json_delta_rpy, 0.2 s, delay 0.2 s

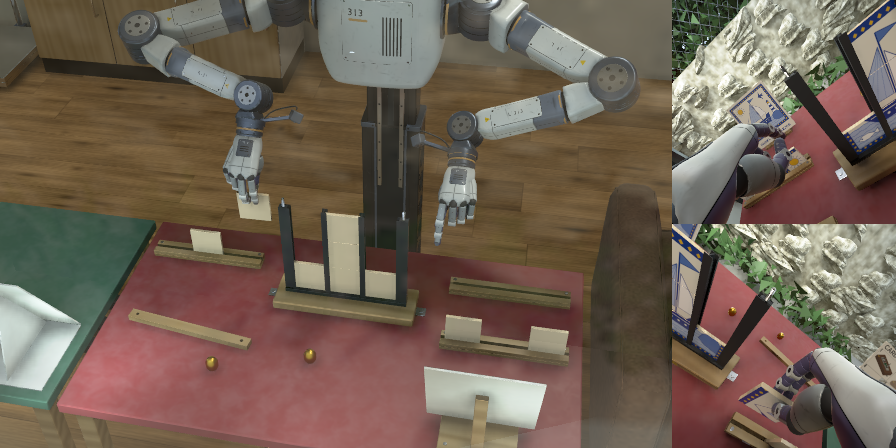R 417 -230 211, 1 -2 -100, 100 0 1, 3, tips 14 37 124, 24 54 126, 6 55 126, -10 43 56, -22 42 51. L 421 210 183, 28 0 -96, -96 -1 -28, 0, tips 33 -78 95, 29 -109 121, 5 -40 64, -10 -38 59, -22 -37 55. Base. Camera 1880 337 1419, -74 -19 -64, -22 97 -4

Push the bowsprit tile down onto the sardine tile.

{"right": {"position": {"x": 4.2, "y": 39.4, "z": 26.1}, "rotation": {"roll": -0.8, "pitch": 0.3, "yaw": 0.0}, "grip": 0.00}, "left": {"position": {"x": -0.3, "y": -41.2, "z": -10.9}, "rotation": {"roll": 0.0, "pitch": -4.1, "yaw": -0.1}}}
